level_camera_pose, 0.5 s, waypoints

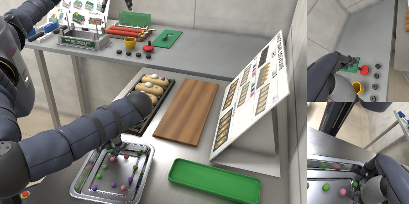R -127 584 616, 0 100 0, -73 0 68, 12, tips 15 28 124, 15 66 126, 7 43 74, -10 40 66, -21 39 60. L -160 350 1228, 0 100 0, -96 0 -30, 96, tips 15 12 123, 21 -106 124, 4 -106 125, -13 -107 122, -28 -104 102. Camera 605, 0 56 83, 100 1 0
R468646404500600500427500568012t500500500i500500500m500500500r500500500l500500500 L460588557500600500404500470096t500500500i500500500m500500500r500500500l500500500

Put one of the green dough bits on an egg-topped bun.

R468646404500600500427500568002t500507500i501490500
